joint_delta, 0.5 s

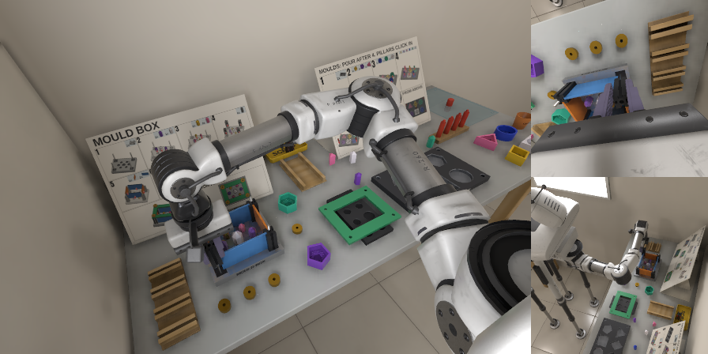R joints 20 105 -84 114 -74 89 95, 584 274 112, 0 0 -100, 0 100 0, 23. Torso joints 555. Base. Camera 237 259 597, 70 -25 -67, -43 -90 -11

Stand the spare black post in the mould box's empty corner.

R497474453516456465509478 B500500500
